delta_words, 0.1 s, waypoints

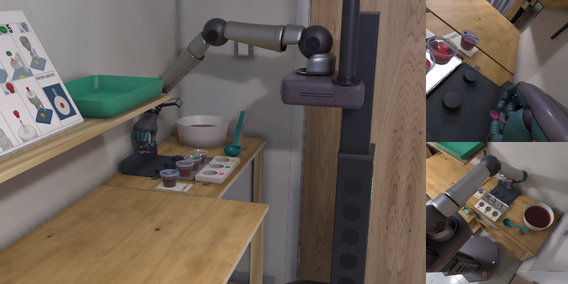R -240 587 2034, -1 100 -4, -33 -5 -94, 9, tips 18 30 106, 18 64 108, 7 44 74, -10 40 66, -22 39 59. Base. Camera 644, 0 26 96, 100 0 0

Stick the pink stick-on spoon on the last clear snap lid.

R left 4 down 2 away 2 tipaway 0 close 1t500501500i500500500m500500500r500500500l500500500 B500500500
